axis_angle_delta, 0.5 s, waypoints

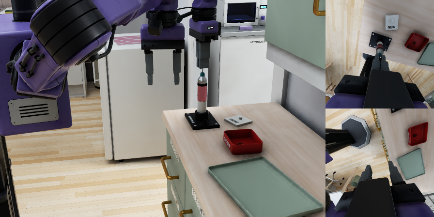R 340 -242 202, 0 0 -100, 96 -27 0, 50. L 508 -71 181, 0 0 -100, 0 -100 0, 5. Base. Camera 90 -1077 467, 26 89 -36, 96 -29 -2

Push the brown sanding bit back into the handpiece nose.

right position: 0.0 -0.1 0.0; rotation: 0.96 -0.23 0.14 0.5
left position: 0.0 0.0 -1.6; rotation: -0.96 0.08 0.28 0.2; gripper: 0.0
base: 0.0 0.0 0.0
